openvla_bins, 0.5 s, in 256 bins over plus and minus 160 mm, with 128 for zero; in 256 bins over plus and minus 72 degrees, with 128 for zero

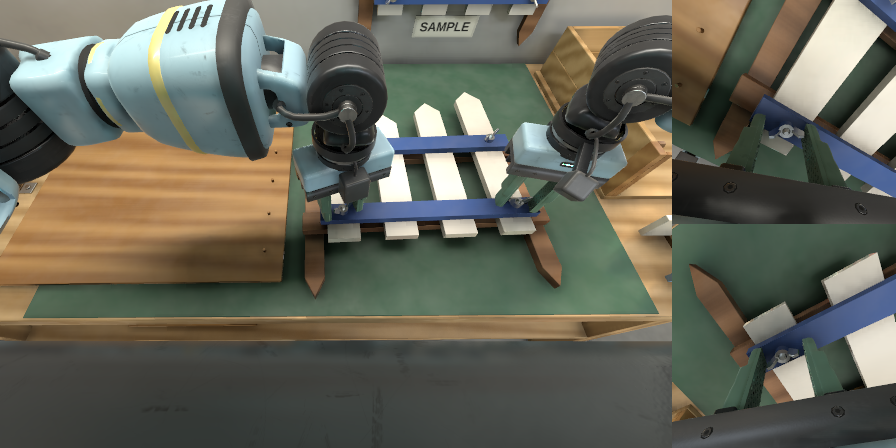R 279 -36 456, -1 50 86, -98 -19 11, 39. L 9 -25 449, 0 50 87, 93 -32 18, 39. Base. Head 0 60. Camera 1248, 0 -50 -87

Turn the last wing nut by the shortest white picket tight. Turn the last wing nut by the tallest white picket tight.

128 128 128 129 82 48 0 128 128 128 127 82 48 0 128 128 128 128 128
